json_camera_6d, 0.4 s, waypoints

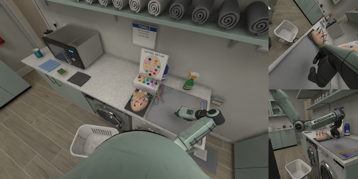R 365 212 841, 17 41 90, -86 -39 34, 4, tips 22 40 129, 24 74 130, 8 52 89, -13 49 80. Base. Camera 912, 0 -61 -80
{"arm": {"position": [0.365, 0.212, 0.841], "rotation": [-0.485, 0.828, -0.282, -0.857, -0.385, 0.343], "gripper": 0.004, "thumb": [0.022, 0.040, 0.129], "index": [0.024, 0.074, 0.130], "middle": [0.008, 0.052, 0.089], "ring": [-0.013, 0.049, 0.080]}, "base": [0.000, 0.000, 0.000]}

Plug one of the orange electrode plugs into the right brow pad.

{"arm": {"position": [0.448, 0.303, 0.846], "rotation": [-0.442, 0.735, -0.514, -0.880, -0.246, 0.405], "gripper": 0.004, "thumb": [0.022, 0.040, 0.129], "index": [0.024, 0.073, 0.130], "middle": [0.008, 0.052, 0.089], "ring": [-0.013, 0.048, 0.080]}, "base": [0.000, 0.000, 0.000]}
